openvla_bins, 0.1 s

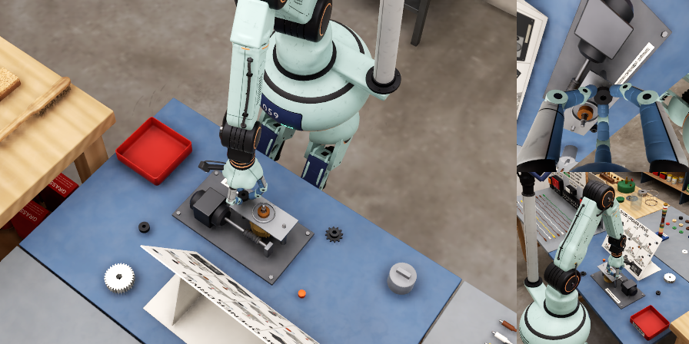R -37 56 1869, 0 55 83, 56 -69 46, 22, tips 0 -18 146, 16 10 145, -16 10 146. Base. Camera 1711, 0 -55 -84

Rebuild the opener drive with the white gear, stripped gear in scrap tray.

128 126 124 128 129 129 12 128 128 128 128 128 128 128 128 128 128 128 128
